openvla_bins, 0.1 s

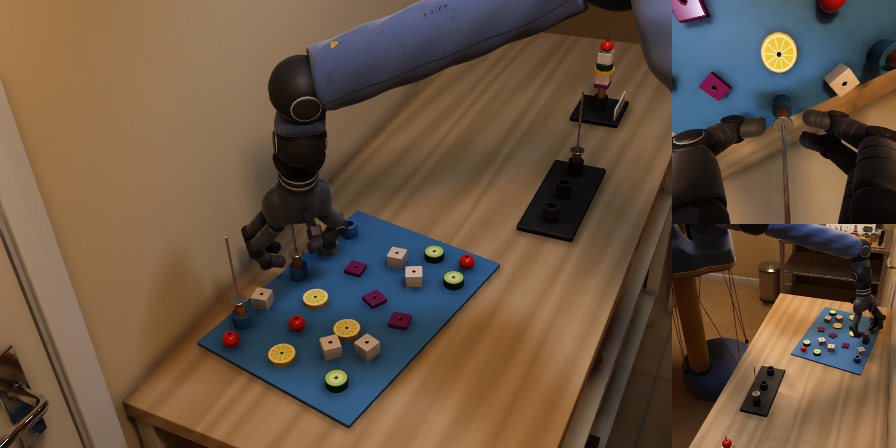R -68 49 1388, -6 64 77, -95 20 -25, 40, tips 0 -32 159, 15 31 160, -15 30 160. Base. Camera 897, -8 -81 -58

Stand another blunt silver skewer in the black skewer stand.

128 131 130 128 128 128 68 128 128 128 128 128 128 128 128 128 128 128 128
